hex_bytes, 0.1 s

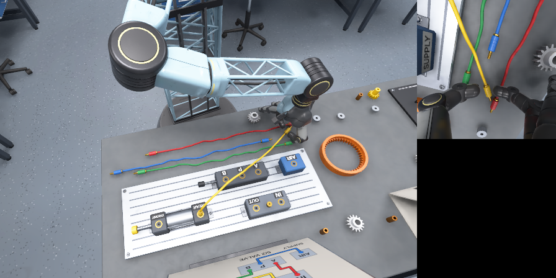R 280 763 481, 0 100 0, -46 0 89, 24, tips 0 -25 158, 30 124 157, 0 23 160, -30 123 159. Base. Camera 781, -1 86 51, 100 2 0

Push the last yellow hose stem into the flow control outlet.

7F780481C800800800D74800800800800800800800800800800800800800800800
